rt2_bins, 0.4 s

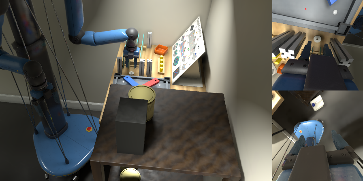R 232 -215 138, 14 0 -99, 0 -100 0, 94. L 326 362 73, 0 0 -100, -89 -46 0, 43. Base. Camera 1025 -688 1043, -39 62 -69, 84 55 2

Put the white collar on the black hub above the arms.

0 128 128 128 128 128 128 0 128 129 100 128 128 128 138 128 128 128
